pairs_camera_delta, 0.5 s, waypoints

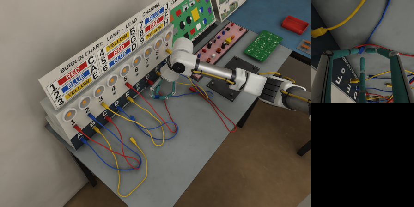R 10 -40 1165, -32 56 77, 5 82 -57, 25, tips 0 -19 199, 16 9 199, -16 10 199. Base. Camera 957, 1 -58 -82

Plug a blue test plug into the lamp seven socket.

position x=+0 y=+9 z=+14 rotation rx=+0.2 ry=-0.1 rz=-0.1 grip=+1 thumb thumb_x=+0 thumb_y=+0 thumb_z=+1 index index_x=+1 index_y=+1 index_z=+1 middle middle_x=+0 middle_y=+0 middle_z=+0 | base forward=+0 left=+0 turn_left=+0.0
